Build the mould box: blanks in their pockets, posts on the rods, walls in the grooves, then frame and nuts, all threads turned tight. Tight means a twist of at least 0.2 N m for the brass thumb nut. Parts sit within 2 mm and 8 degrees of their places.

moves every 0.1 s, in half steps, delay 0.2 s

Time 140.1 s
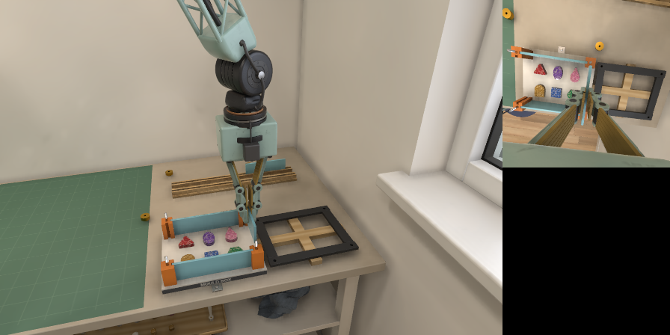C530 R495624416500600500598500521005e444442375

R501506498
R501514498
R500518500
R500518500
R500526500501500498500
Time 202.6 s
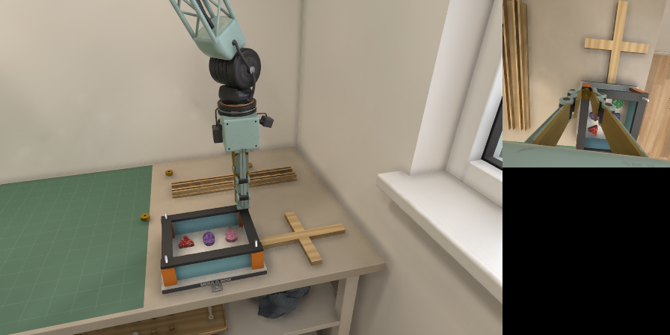C530 R491627435500600500503500400024e440447387

R500500500500582500500
R499500502500582500500
R500500500500582500500
R500500500500580500500
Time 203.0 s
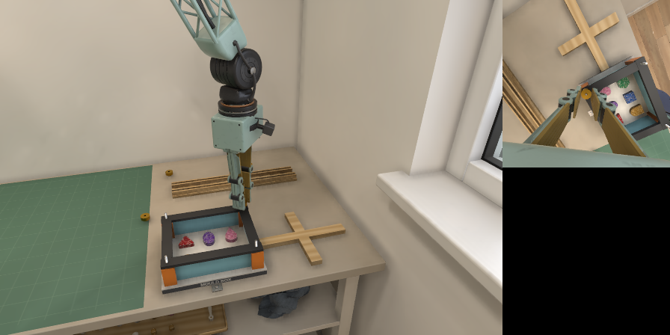C530 R491627435500600500446500416026e440447387

R500500500500580500500
R500500500500582500500
R500500500500582500500
R500500500500580500500
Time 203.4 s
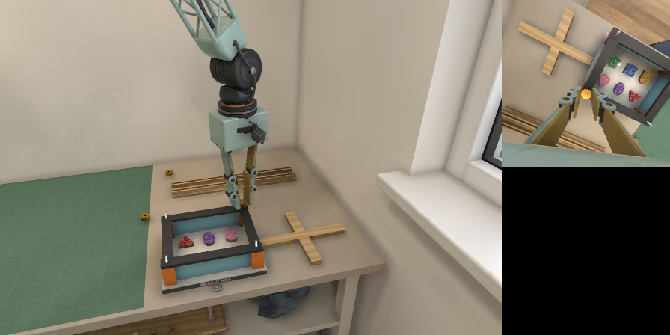C530 R491627435500600500407500463026e440447387

R500500500500580500500
R500500500500562500500
R500500500500540500500
R500500500500522500500
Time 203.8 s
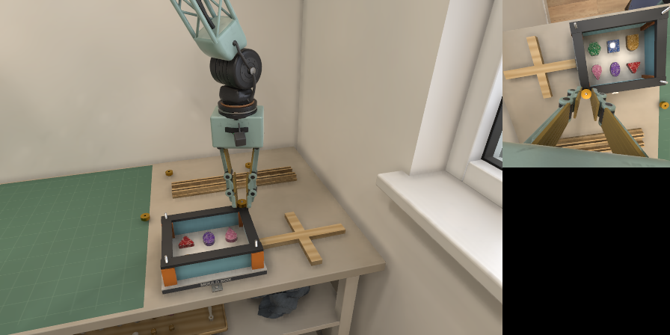C530 R491627435500600500402500520025e440447387

hold
hold
R500500500500524500500
R500500500500544500500
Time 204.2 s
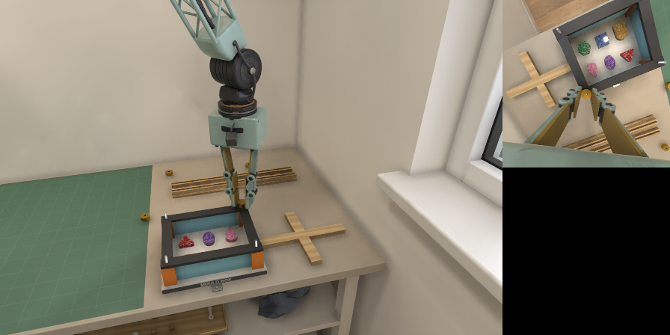C530 R491627435500600500405500532025e440447387

R500500500500540500500
R500500500500524500500
hold
R500500500500504500500
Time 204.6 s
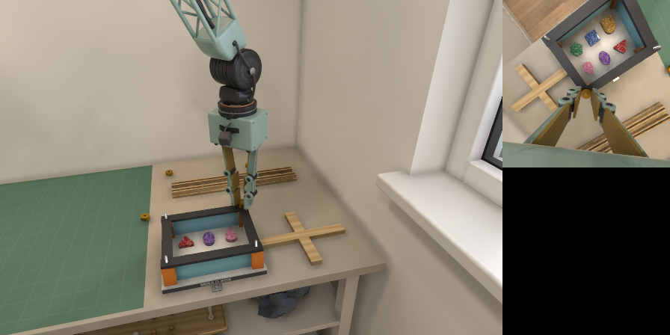C530 R491627435500600500416500554026e440447387

hold
hold
R500500500500500500510
R500500500500500500507
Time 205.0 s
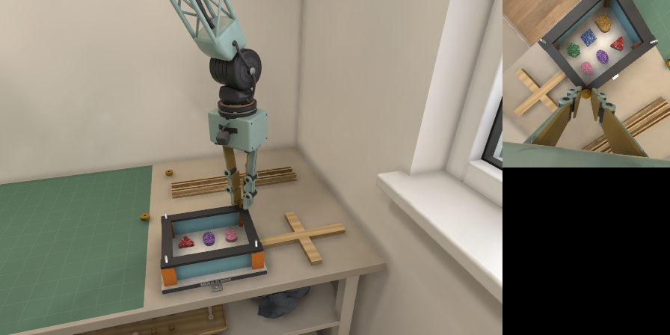C530 R491627435500600500417500556026e440447387

hold
hold
hold
hold
hold
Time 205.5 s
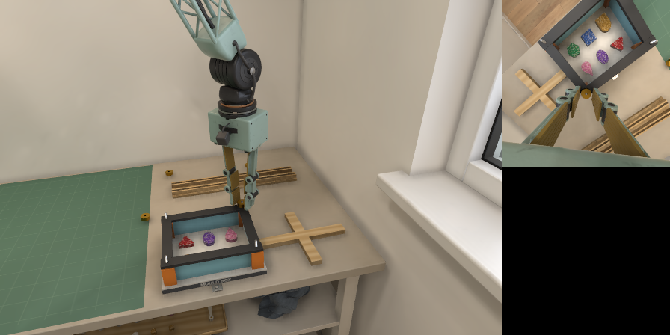C530 R491627435500600500417500556033e440447387

hold
R500486500
R498472499
R493462501500490500500
R486466503498478499506
R474480504497462501500
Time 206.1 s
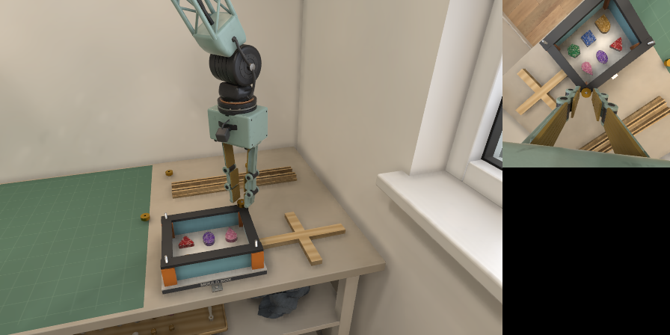C530 R490623435500600501417500556033e438444385

R465496507499448502500
R459508509500438500500
R456510507500432500500
R456508507499430502500
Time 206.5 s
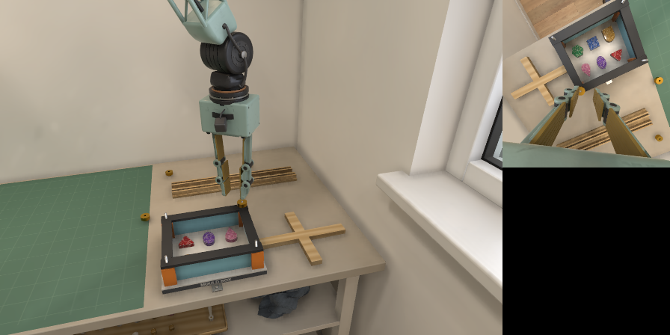C530 R484620436500600500403500526039e433441386

R455508509499430502500
R453508508499430502500
R456506507500430500500
R456508507501430503500
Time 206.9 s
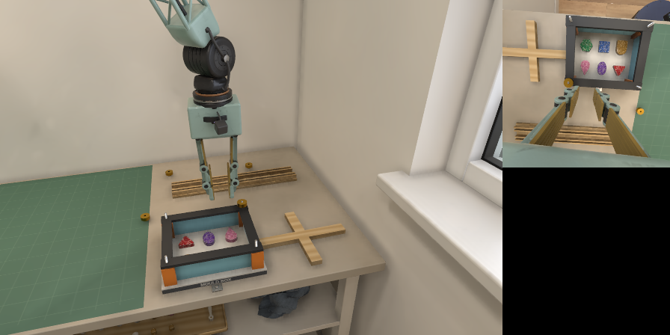C530 R474622438501600500404500473039e428440389

R454508507501430503500
R456508507499432502500
R453508508499430502500
R455508509499430502500
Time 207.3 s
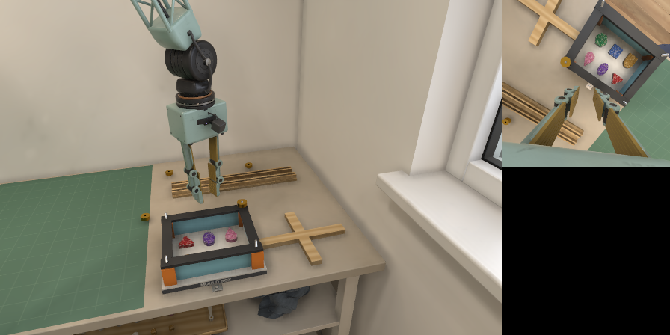C530 R465623439501600500431500428039e423439392

R456508507499430502500
R455508509499430502500
R456508507501430503500
R453508508501430503500
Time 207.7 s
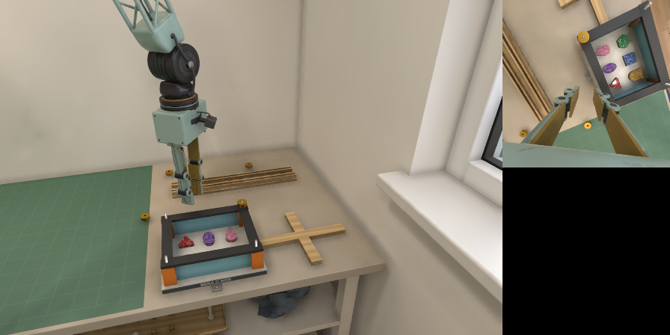C530 R455625441501600499478500402039e418438395

R456506507500432500500
R455506509500432500500
R454508507499430502500
R454508507499430502500
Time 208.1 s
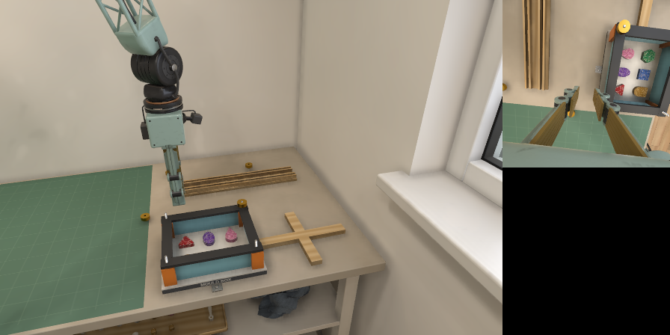C530 R445626443501600500531500405039e413437398

R455508509501430503500
R455508509501430503500
R456508507499430502500
R456508507499432502500
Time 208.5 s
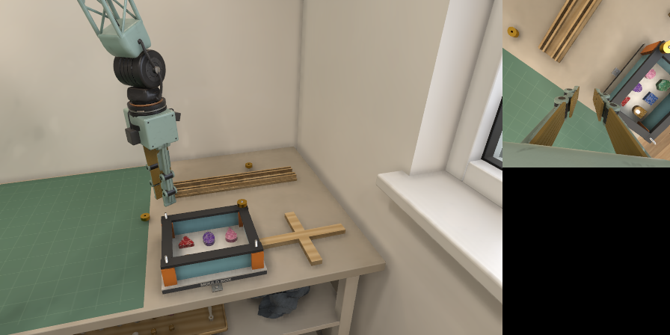C530 R435628445501600500575500434039e408437401

R456508507499432502500
R458508508499434502500
R460510507501440503500
R472524504502458501500
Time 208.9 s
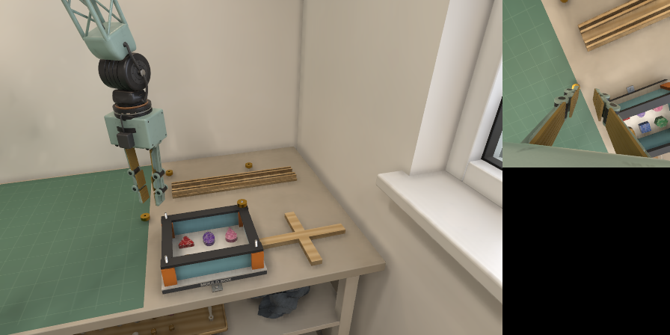C530 R425630447501600499598499481039e402438405

R481540503502474501500
R490542502499488502500
R498532499499496502500
R502516501
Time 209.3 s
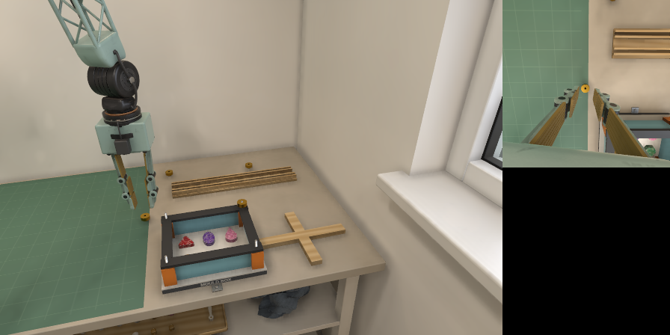C530 R419636448500600500599500510039e401442410

R502504501
hold
hold
hold
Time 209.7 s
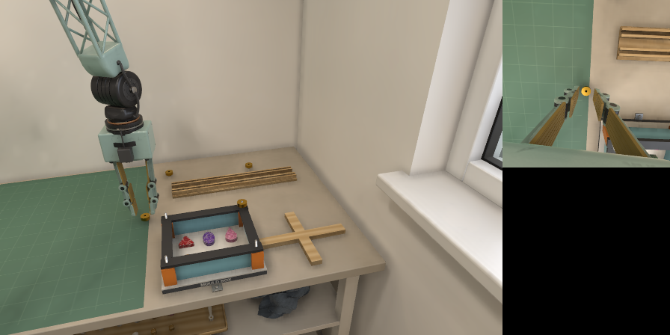C530 R419639448500600500599500511039e402444411

R499510502
R499522502
R499528502
R500524500
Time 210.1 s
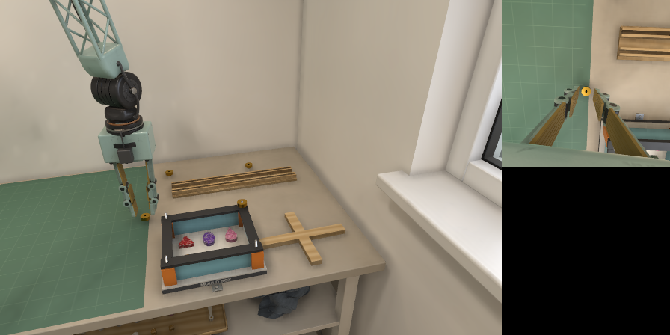C530 R419642448500600500599500511039e403446413

R500514500
hold
R500500500
R500500500500500500461
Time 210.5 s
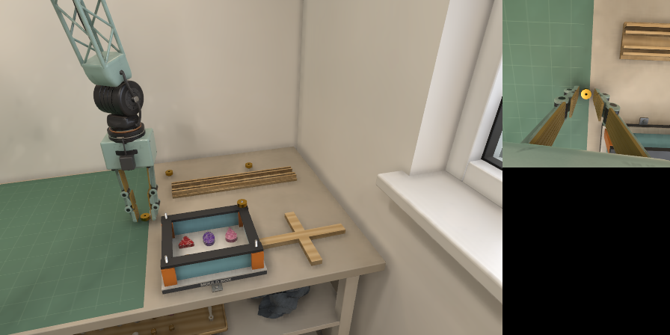C530 R419645448500600500599500511039e404449415

hold
hold
hold
hold
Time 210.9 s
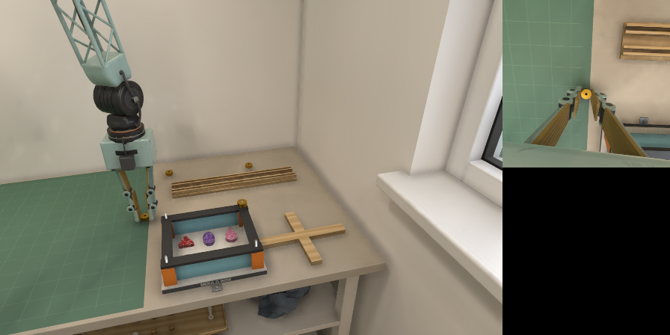C530 R419645448500600500599500511025e404449415

hold
R500486500
R503470499501498498500
R507458494500484500500
R511458489500468500500
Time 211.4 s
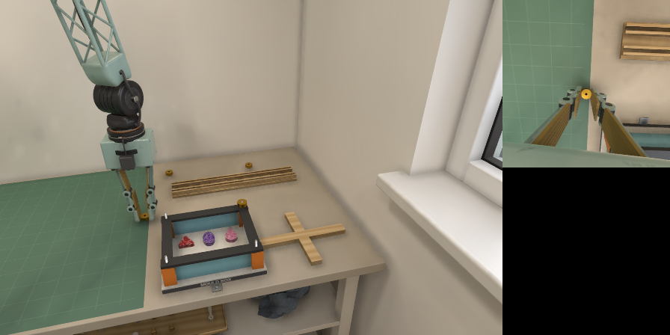C530 R419643448500600500599500511025e403446413

R517464481499450502500
R523468475500436500500
R527472472500430500500
R527472472498428499500
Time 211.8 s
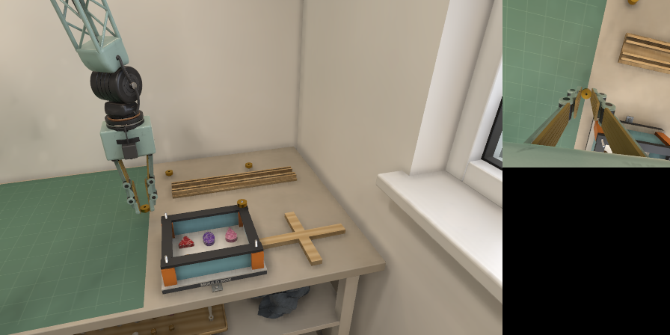C530 R422635445500600501592500540025e404439405

R526472474498426499500
R526472474498426499500
R527470472498426499500
R527472472498428499500
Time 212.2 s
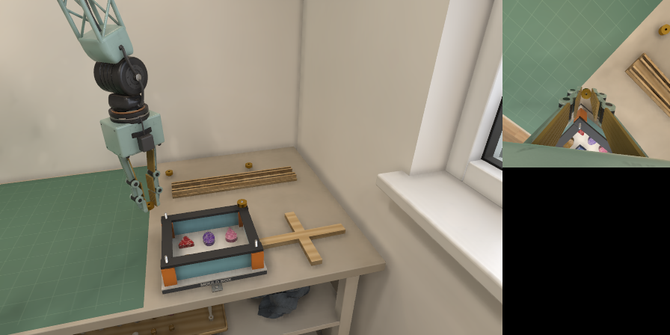C530 R428629439500600501557500582025e406434398

R527472472498428499500
R525470471498426499500
R525470471498426499500
R526472474498428499500
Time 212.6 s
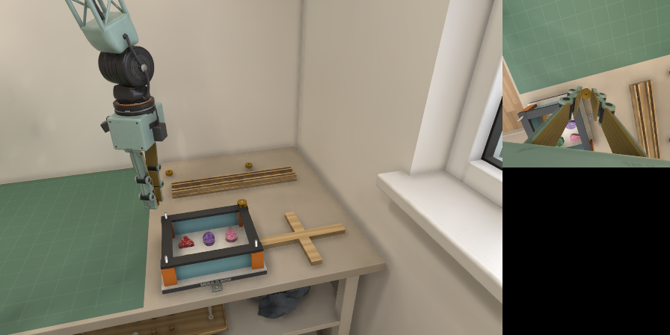C530 R434622433500600500505500600025e408429390

R526472474500430500500
R523478475500436500500
R519492482499450497500
R514510488499464497500
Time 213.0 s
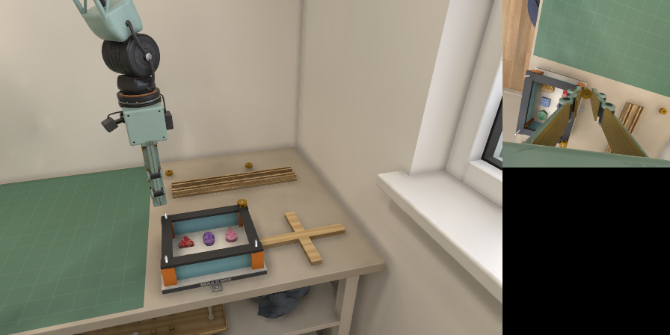C530 R439616427499600501452499588025e410425383

R507526494498480499500
R503530499
R500518500
hold
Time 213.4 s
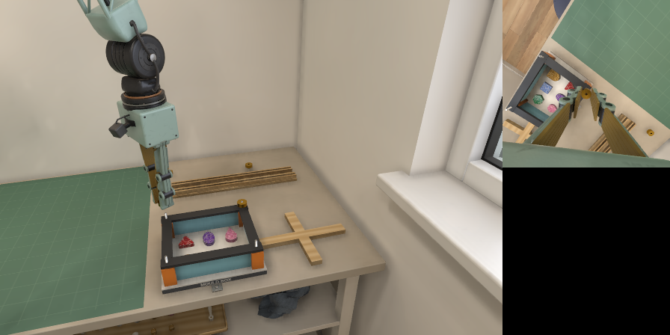C530 R442619425500600500434500575025e413428385

R498498499
hold
R500502500
R500508500
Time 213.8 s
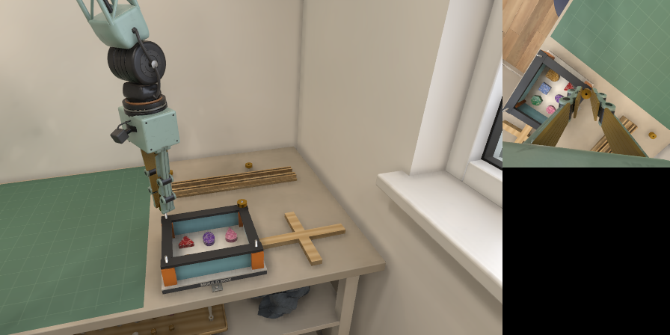C530 R442620424500600500434500575025e413428385

R500516500
R500518500
R500518500
R500516500
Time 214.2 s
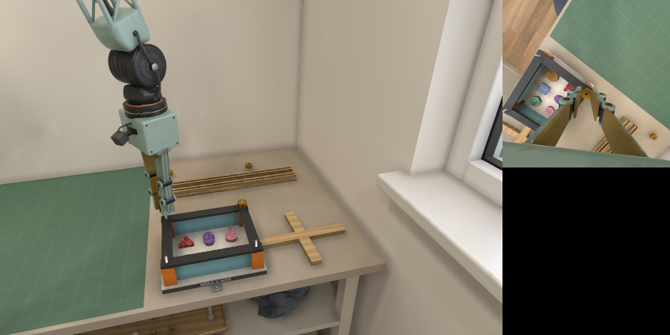C530 R442623424500600500434500575025e414430387

R500516500
hold
hold
R500502500500510500500
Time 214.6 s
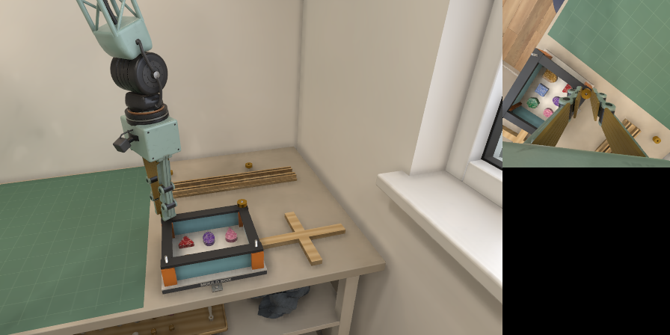C530 R442626425500600500434500575025e415432389

R500500500500524500500
R500500500500548500500
R500500500500570500500
R500500500500580500500
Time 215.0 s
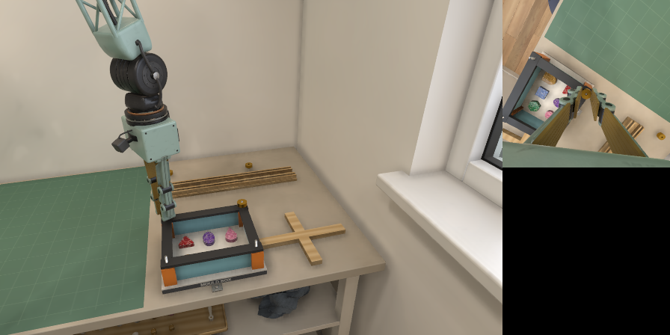C530 R442626425500600500445500583024e415432389

R500500500500582500500
R500500500500582500500
R500500500500580500500
R500500500500580500500
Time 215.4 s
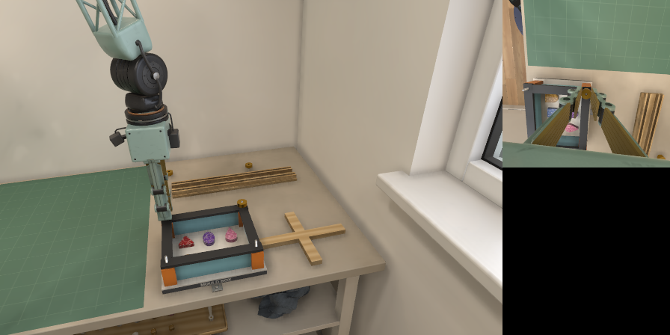C530 R442626425500600500503500600024e415432389

R500500500500580500500
R500500500500582500500
R500500500500582500500
R500500500500580500500
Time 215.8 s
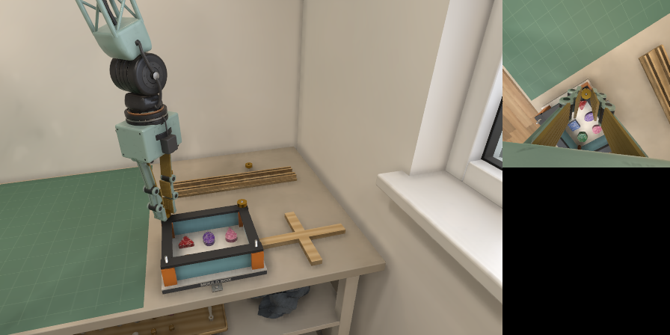C530 R442626425500600500560500580024e415432389

R500500500500580500500
R500500500500582500500
R500500500500582500500
R500500500502582501500
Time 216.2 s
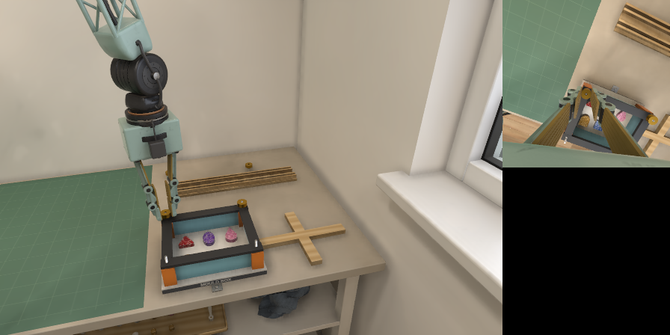C530 R442626425500600500595500530024e415432389

R500500500500582500500
R500500500500580500500
R500500500500580500500
R500500500500582500500
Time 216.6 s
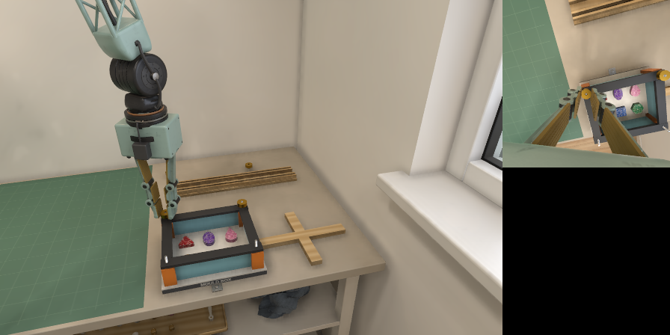C530 R442626425500600500595500469024e415432389

R500500500499582502500
R500500500500582500500
R500500500500582500500
R500500500500582500500
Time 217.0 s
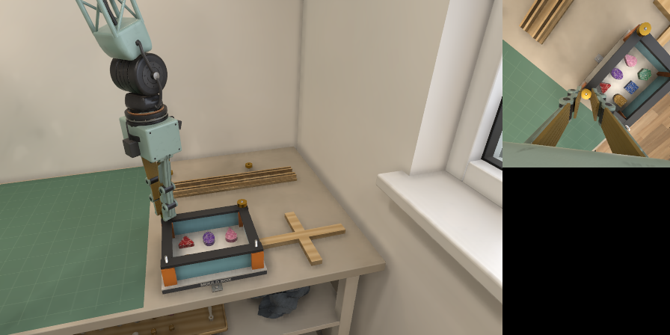C530 R442626425500600500559500419024e415432389

R500500500500582500500
R500500500500580500500
R500500500502580501500
R500500500500582500500
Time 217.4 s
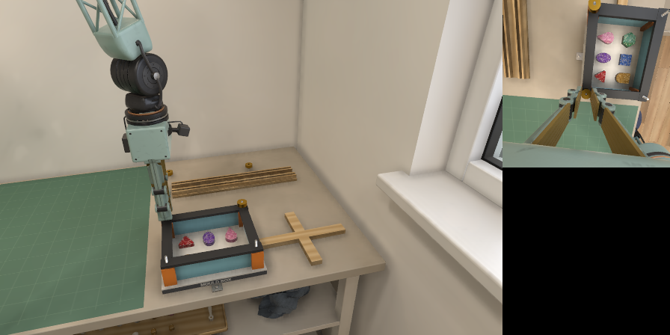C530 R442626425500600500500500400024e415432389

R500500500500582500500
R500500500500582500500
R500500500502582501500
R500500500500582500500
